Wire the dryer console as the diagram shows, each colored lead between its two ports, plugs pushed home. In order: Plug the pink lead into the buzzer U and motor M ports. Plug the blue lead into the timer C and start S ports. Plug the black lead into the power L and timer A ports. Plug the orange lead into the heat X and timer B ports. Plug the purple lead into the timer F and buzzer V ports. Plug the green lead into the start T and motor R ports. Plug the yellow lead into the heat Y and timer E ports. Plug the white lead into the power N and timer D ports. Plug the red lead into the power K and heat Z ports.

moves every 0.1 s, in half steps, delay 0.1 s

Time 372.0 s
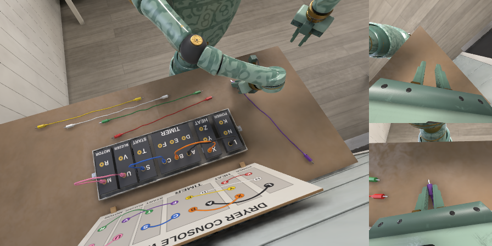C568 R550671367465580548581500559012e501612361 L606635391510599512578500438025e643584443

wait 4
R485492517 L500508461500518492500
R473484536 L503518420500536482500
R464484542 L502522391499548476500
R465490546 L503526377494558473500
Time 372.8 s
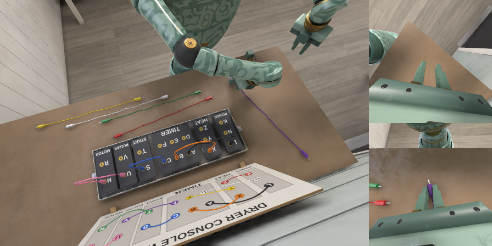C568 R546670372465581547581501559012e496612357 L606638379520598509566494425025e640584435

R478494531 L502528375492560471500
L502528375488560472500
L502526373486562474500
L502526373484564475500
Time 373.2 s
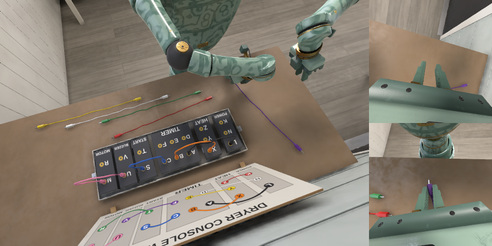C568 R542669377465581548581500559012e490611353 L607644351540591490524479405025e632591415

L503526379481562477500
L503526377479562478500
L503528381477562480500
L501532379476564483500
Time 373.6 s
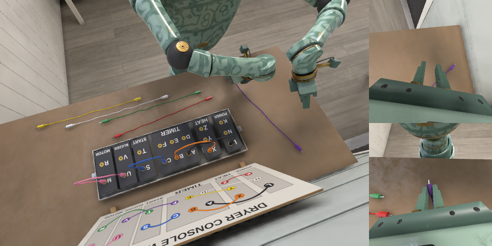C568 R542669377465581548581500559012e490611353 L608651321541580456470467411025e624609406

L501536381476564485500
L502540385477562487500
L503534407479552490500
L500526434482538494500
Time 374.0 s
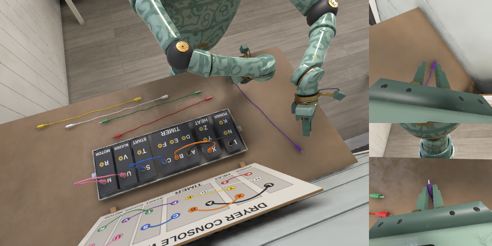C568 R542669377465581548581500559012e490611353 L609659299526569433436460434025e620615404

L502512469489520496500
L500502492
L500498500
hold
